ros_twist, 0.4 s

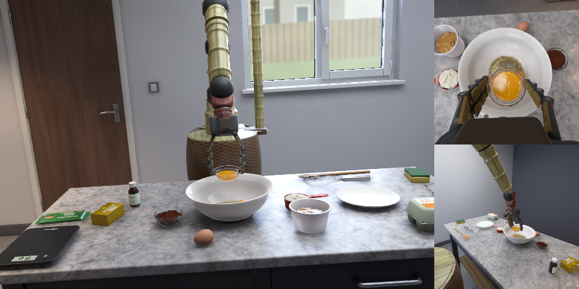R 656 -2 1037, 37 0 -93, 0 -100 0, 87. Camera 1870 -33 1401, -98 0 -22, 2 100 -6

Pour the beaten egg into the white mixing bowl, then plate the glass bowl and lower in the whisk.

twist: {linear: {x: 0.000, y: 0.000, z: 0.000}, angular: {x: 0.00, y: 0.00, z: 0.00}}
gripper: {position: 0.082}
